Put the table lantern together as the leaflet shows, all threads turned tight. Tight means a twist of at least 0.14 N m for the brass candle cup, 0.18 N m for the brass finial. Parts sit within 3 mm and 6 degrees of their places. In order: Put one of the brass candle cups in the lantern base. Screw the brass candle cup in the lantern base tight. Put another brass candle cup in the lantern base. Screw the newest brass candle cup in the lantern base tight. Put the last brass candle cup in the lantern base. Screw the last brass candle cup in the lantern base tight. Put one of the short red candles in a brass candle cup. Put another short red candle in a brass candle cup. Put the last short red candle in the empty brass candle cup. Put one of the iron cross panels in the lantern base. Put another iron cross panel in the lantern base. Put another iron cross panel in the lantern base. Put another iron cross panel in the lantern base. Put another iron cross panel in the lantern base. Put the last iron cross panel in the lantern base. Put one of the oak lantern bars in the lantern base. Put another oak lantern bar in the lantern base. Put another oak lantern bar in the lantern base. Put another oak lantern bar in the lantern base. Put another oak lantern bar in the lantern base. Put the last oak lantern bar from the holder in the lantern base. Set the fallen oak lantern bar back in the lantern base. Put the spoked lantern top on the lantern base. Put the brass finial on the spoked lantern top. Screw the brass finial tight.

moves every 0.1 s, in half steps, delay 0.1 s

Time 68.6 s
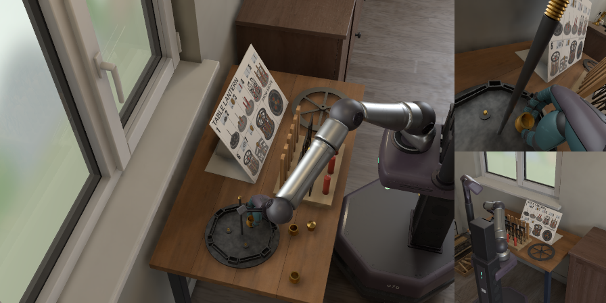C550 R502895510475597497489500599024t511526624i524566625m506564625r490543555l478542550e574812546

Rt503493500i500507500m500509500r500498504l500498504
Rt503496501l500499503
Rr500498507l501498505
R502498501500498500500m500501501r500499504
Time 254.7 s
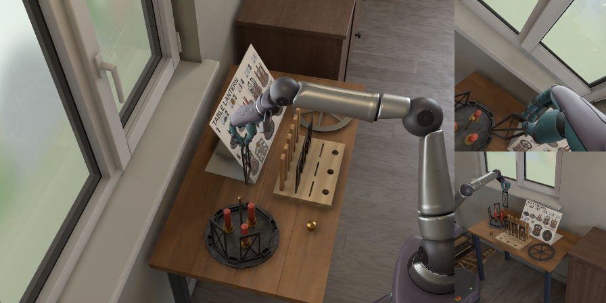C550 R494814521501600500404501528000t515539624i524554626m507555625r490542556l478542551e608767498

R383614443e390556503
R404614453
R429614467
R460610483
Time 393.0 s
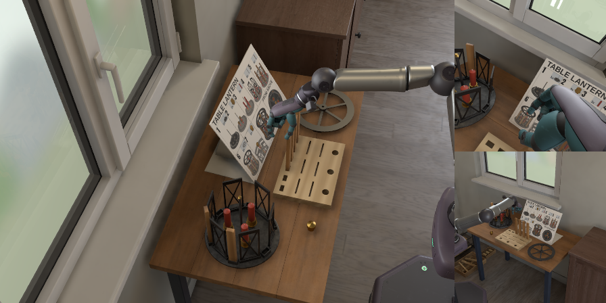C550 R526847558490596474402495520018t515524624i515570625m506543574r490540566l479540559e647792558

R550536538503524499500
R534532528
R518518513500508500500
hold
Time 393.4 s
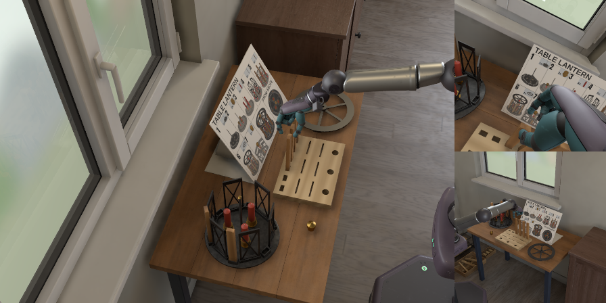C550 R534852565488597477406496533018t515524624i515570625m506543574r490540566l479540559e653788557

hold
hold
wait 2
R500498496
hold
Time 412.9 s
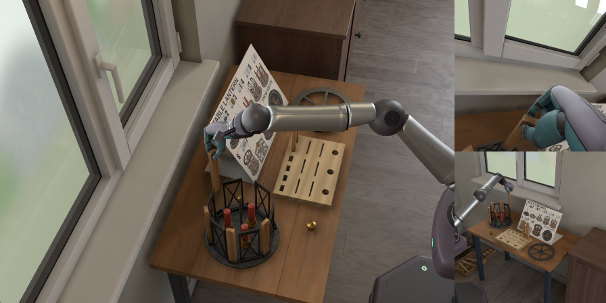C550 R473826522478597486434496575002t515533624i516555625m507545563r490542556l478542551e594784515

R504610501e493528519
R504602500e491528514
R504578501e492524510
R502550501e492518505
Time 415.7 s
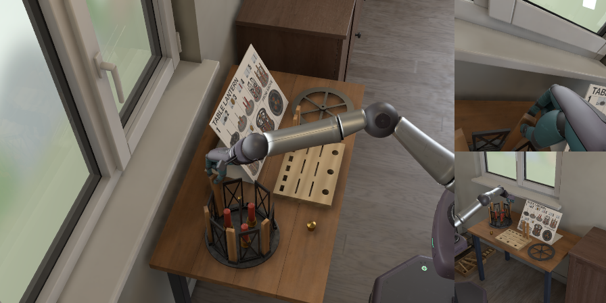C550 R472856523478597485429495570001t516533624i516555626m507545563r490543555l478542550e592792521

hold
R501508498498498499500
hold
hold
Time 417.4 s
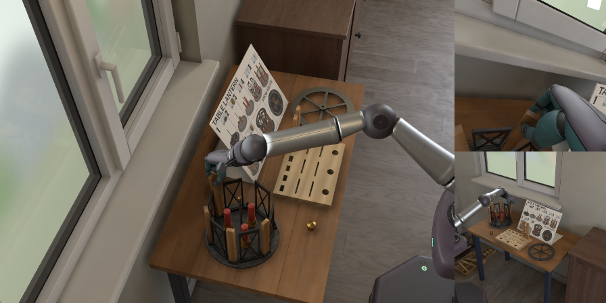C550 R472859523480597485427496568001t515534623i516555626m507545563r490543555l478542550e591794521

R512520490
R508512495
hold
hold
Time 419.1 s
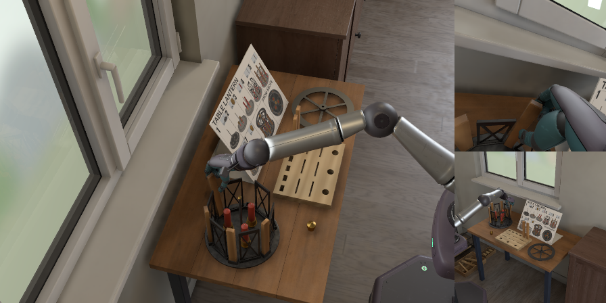C550 R473861522480597485427496568018t515524625i515570625m506543572r490541563l478540556e592793521

R523426519499496502500t500499500r500500502l500500502
R543442540499492502500
R574468569500486500500
R596484592500484500500r500500501l501499501
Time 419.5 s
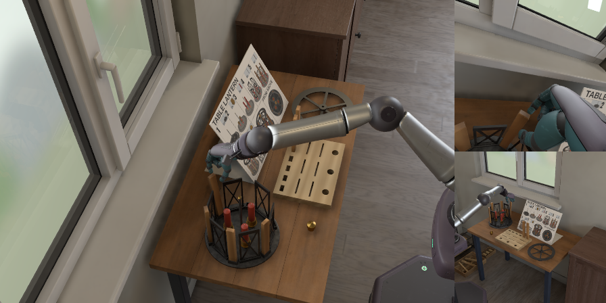C550 R476849524480597484426495567018t515524625i515570625m506543574r490541565l478540559e597788524

R611494608498482499500e607478590
R616498612498480499500e615492593
R618500613498478499500e616506589
R616498611500478500500e617516581
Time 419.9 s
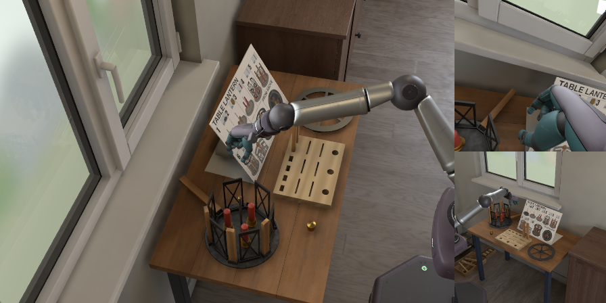C550 R494848542482597482419496559018t515523625i515570625m506543574r490541566l479539560e615783539

R616500611500480500500e615528576
R616498611500480500500e613538569
R616498612498480499500e609548563
R616500611498480499500e603556554
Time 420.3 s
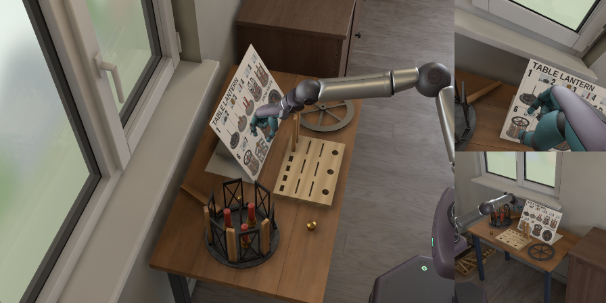C550 R514848561484597480413495548018t515523625i515570625m506543574r490541566l479539560e635786552

R613504607498480499500e594562546
R605512600500480500500e582564538
R582524578500484500500
R554534550500490500500
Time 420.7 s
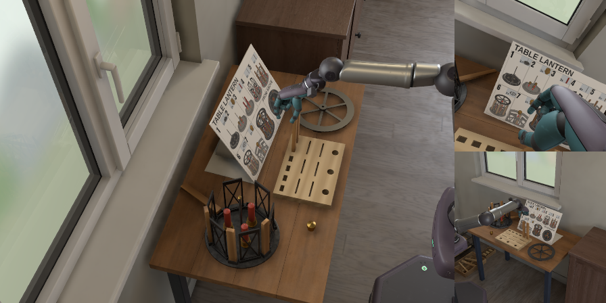C550 R534848581487596477407496538018t515523625i515570625m506543574r490541566l479539560e653796561

R526526523
R511514506
hold
hold
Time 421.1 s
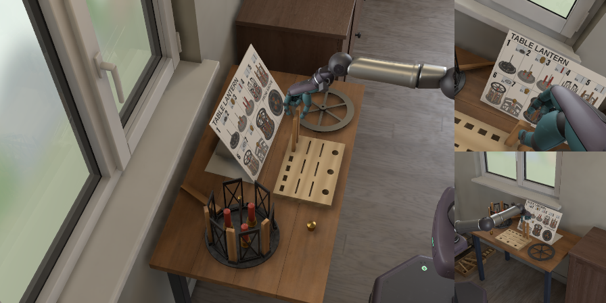C550 R541853587487596477406496534018t515523625i515570625m506543574r490541566l479539560e658802563

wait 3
R500498496
R500498494
hold
hold
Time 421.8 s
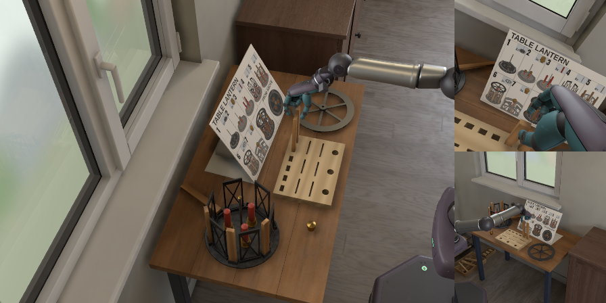C550 R541853587488596477406496534018t515523625i515570625m506543574r490541566l479539560e657802563

hold
R501514498t500506500i500496500
R501528498
R501542498t500506500i500496500
R501540498t500505500i500495500
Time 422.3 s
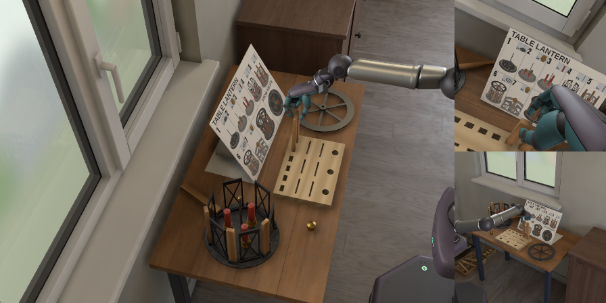C550 R541856587488596477406496534013t515528625i515568625m506543574r490541566l479539560e658802563

R501528496t500505500
Rt500505500i500495500
Rt499506500i500495500
R503498499t499506499i500495500
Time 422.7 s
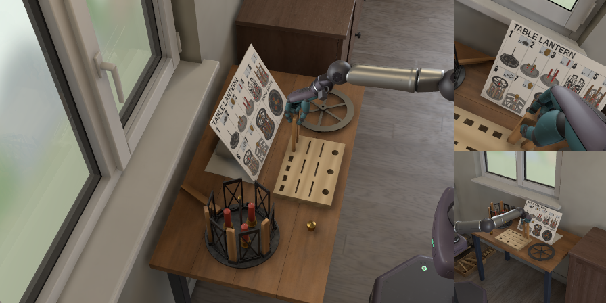C550 R541861587488596477406496534004t515534625i516563625m506543574r490541566l479539560e657804564

Rt500506499i501495500
Rt501504498i501496498l500500499
Rt501508497i501491497m500500498r500500498l500500498
Rt502512496i502488496m500500497r500500497l501500497
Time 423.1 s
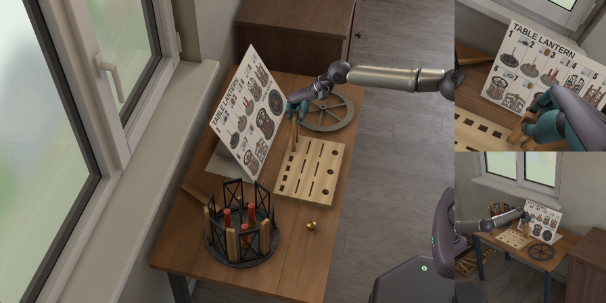C550 R541861587488596477406496534000t515537625i516560626m506543574r490541566l479539560e658804564

R501490498i502489496m500500497
R501480498m500500497r500500497l501501497
R501456498m500500497r500500497e499490497
R501438496m500500497r500500497l500500498
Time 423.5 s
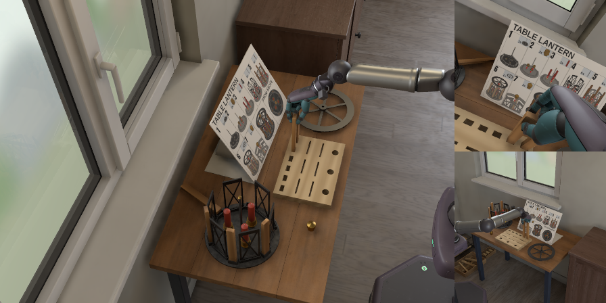C550 R541860587488596477406496534000t515537624i516559625m506544571r490540563l479539556e658804564

R502432494500498500500m500500497r500500497l500500498
R505438487
R517458460500492500500m500500497r500501497l500501498
R531478429500488500500
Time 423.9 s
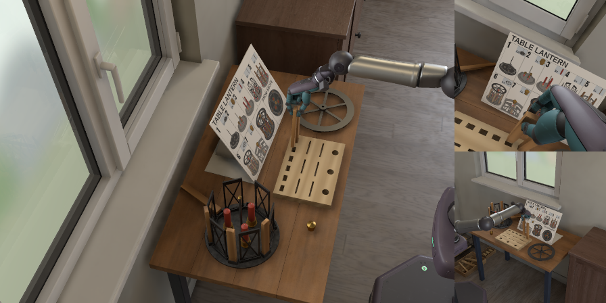C550 R541850586488596477406496533000t515537624i516559625m506544567r491540559l479540554e658800563

R544490395500482500500m500500497l500501498e558474488
R548496375500480500500m500501498r499501499e561474487
R543498364500478500500e552476486
R535500363500478500500e537478486
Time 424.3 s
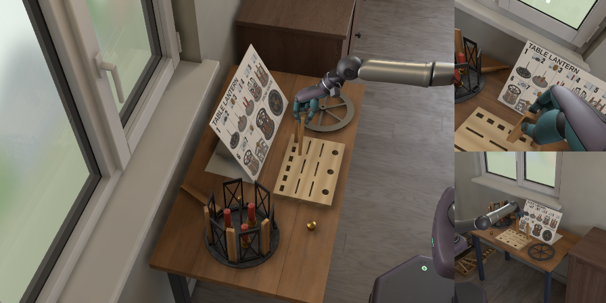C550 R547847571490597476403496524000t515537624i516559625m506544564r490541557l479541551e666795560

R518500368500476500500r500501499l500501500
R501498372500476500500
R482498380498476499500
R463498383498478499500e448492502
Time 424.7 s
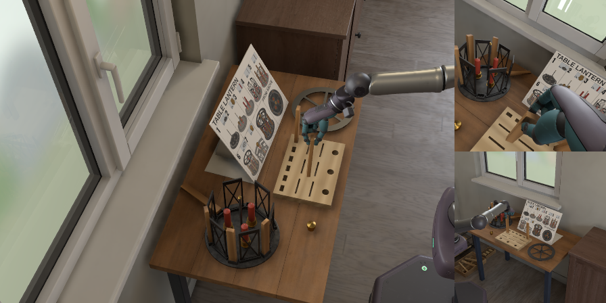C550 R551847548493597475401496511000t515537624i516559625m506545563r490542556l478542551e671791558

R443498391498478499500
R426498395499476502500
R409498401499476502500
R397500405499476502500e372518492
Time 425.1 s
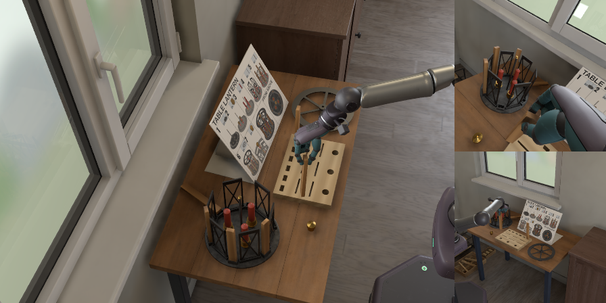C550 R543847528497596474400496497000t515537624i516559625m506545563r490543556l478542551e659789558

R390506411500478500500e366526486
R395516422500482500500e372534481
R421524444500486500500
R451530466
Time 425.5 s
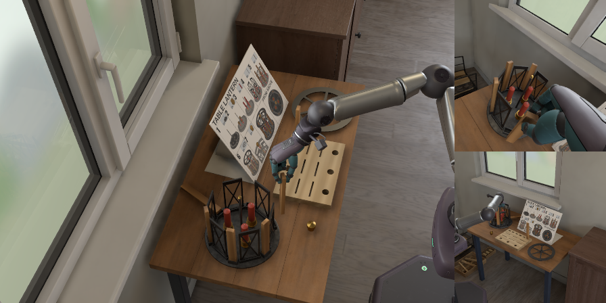C550 R524848513501596473402496483000t515537624i516559625m506545563r490543556l478542551e636793556

R478520485
R494510493
R501500498501500503500
hold
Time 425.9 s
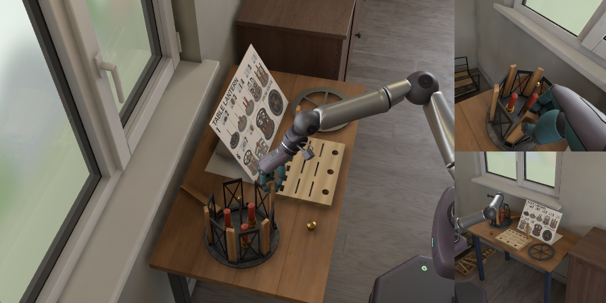C550 R517852508502596473402496480000t515537624i516559625m506545563r490543556l478542551e628797555

hold
hold
hold
hold
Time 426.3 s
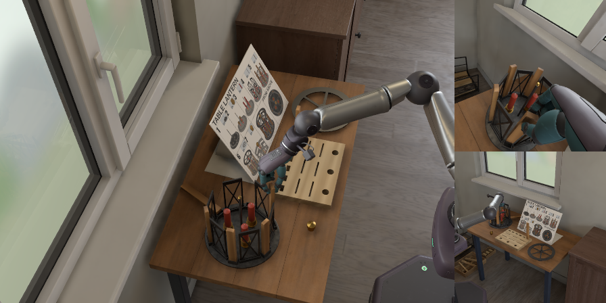C550 R517852508501596474402496480000t515537624i516559625m506545563r490543556l478542551e628797555

R502500501
hold
hold
R504502500
R507506498500502500500
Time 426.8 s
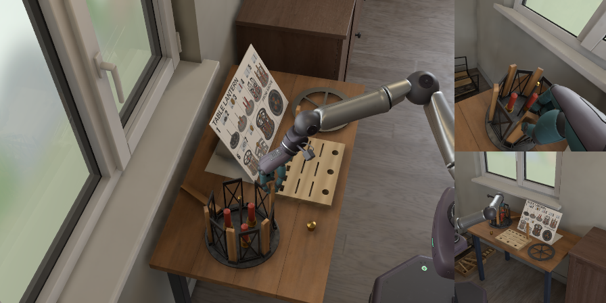C550 R517853509501596474402496480000t515537624i516559625m506545563r490543556l478542551e628797555

R511512500
R510512502
R510512502500502500500
R508510501
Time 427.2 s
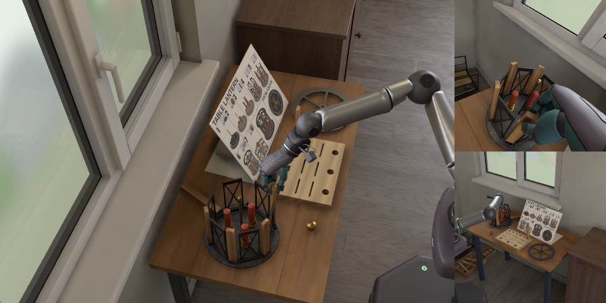C550 R519855509501596474402496480000t515537624i516559625m506545563r490543556l478542551e629797555

R506508500500502500500t503512496m500500499
hold
R503500499
hold
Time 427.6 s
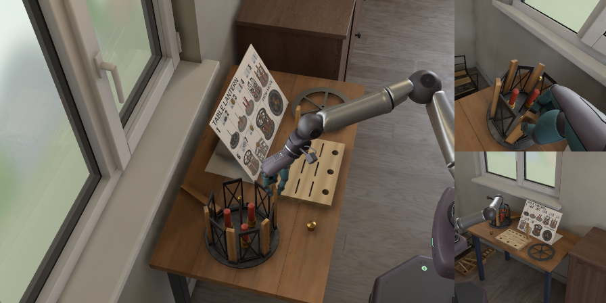C550 R519856509501596474402496481000t516537624i516559625m507545562r490543556l478542551e630797555

hold
R500498500
R500498500500498500500
R497498501
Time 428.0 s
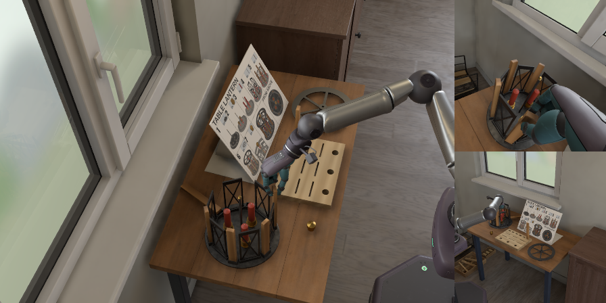C550 R519856509501596474402496481000t517537624i516559625m507545562r490543556l478542551e630796555

R497498501500496500500
hold
R500500500500496500500
R500506500
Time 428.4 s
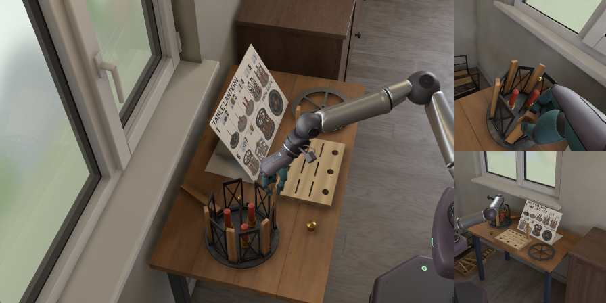C550 R519856509501596474402496480000t517537624i516559625m507545562r490543556l478542551e629798556

R500510500
Rt500511496
hold
hold
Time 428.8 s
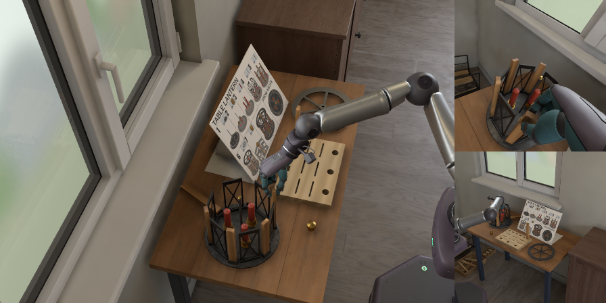C550 R519858509502596474402496479000t516537624i516559625m507545562r490543556l478542551e629799556

R501510496
R502518494
R501522492
R500514494
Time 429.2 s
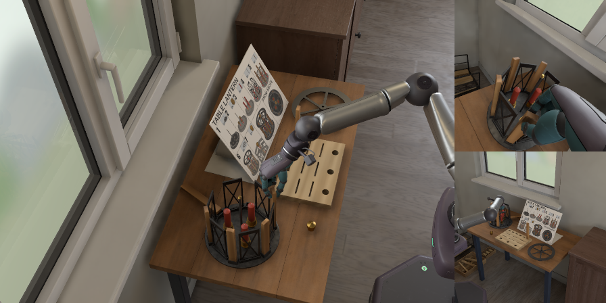C550 R519860509502596474402496479000t516537624i516559625m507545562r490543556l478542551e628799556

R501508496
hold
hold
hold
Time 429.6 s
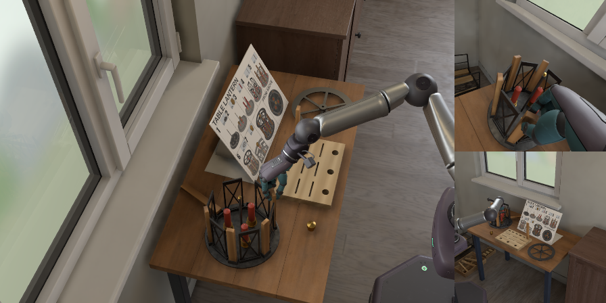C550 R519862508502596474402496479000t516537624i516559625m507545562r490543556l478542551e628800556

Rt501509498i501492498
Rt500503499i500497499
Rt500499500i500501500
Rt500497500i500503500
Rt500495500i500505500
Rt500487500i500511500m500499505r500499502l501498502
Rt499490500i499507500m500499504r500498506l500499503
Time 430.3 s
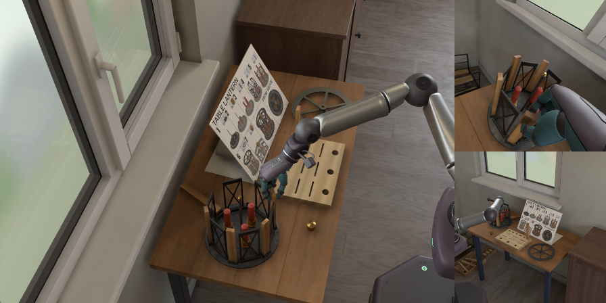C550 R519861508502596474402496479007t516533624i516564625m507545562r490543556l478542551e628800556

Rm500498508r500500505l500498506
Rt500498500m500500506r500499503l500500504
Rm500500506r500500502l500500502
R501496498m500501503r500500502l500500502
